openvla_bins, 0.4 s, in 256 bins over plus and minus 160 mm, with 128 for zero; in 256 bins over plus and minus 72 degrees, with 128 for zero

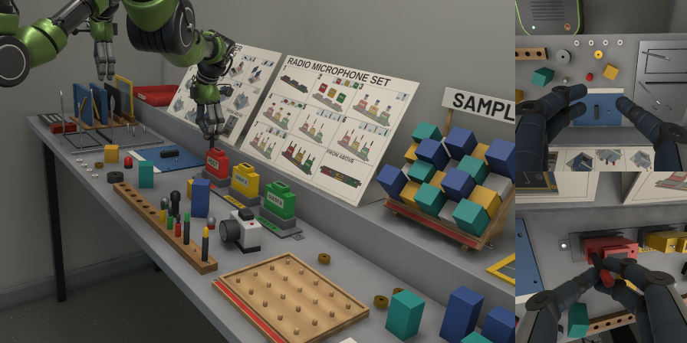R -131 -101 1251, 8 98 17, 64 8 -77, 0, tips 0 -9 144, 12 11 146, -12 -2 142. L -424 -271 1246, -7 93 36, -52 -34 79, 32, tips 0 25 145, 12 -24 147, -12 -24 147. Base. Camera 501, 8 -93 -36

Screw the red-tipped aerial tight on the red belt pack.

128 128 128 128 128 128 0 128 116 134 128 145 136 128 133 131 128 128 128 128 128 128 44 128 124 128 128 132 128 128 132 128 128 128 128
